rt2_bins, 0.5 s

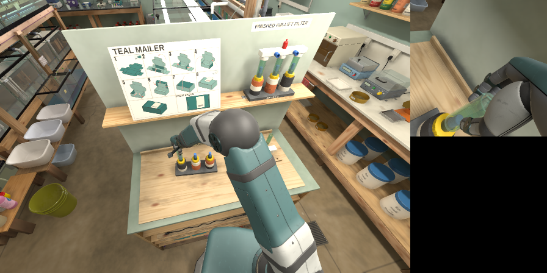R 475 451 1095, 0 0 -100, 69 72 0, 22, tips 15 26 124, 21 62 125, 4 63 125. Base. Head 14 49. Camera 15 191 1808, 63 15 -76, 23 -97 0

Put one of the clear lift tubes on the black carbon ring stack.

0 128 127 112 128 128 128 236 127 128 127 128 127 128 128 128 128 128 128 128 128 128
